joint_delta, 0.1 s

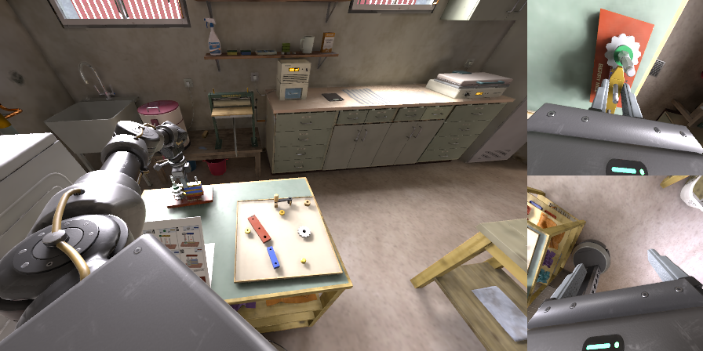R joints -26 135 18 109 -61 32 135, 450 -468 1202, 0 0 -100, 0 -100 0, 110. L joints 81 62 -120 38 -61 26 31, 433 742 911, 0 0 -100, 69 72 0, 23. Torso joints 840. Base. Head 35 41. Camera 120 48 1543, 61 43 -66, 57 -82 0

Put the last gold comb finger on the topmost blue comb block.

R501500500501500500500500 L496499500495503506498515
